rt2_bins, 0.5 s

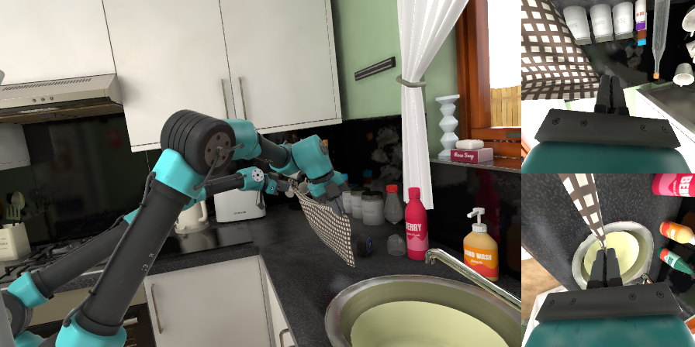R 684 -437 221, 24 -24 -94, 65 -68 34, 3. L 968 -86 222, 82 -46 -33, 56 77 31, 2. Camera -161 -808 488, 79 59 -14, 58 -80 -13

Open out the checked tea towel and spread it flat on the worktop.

0 128 128 126 128 128 128 254 131 128 127 127 127 129 242
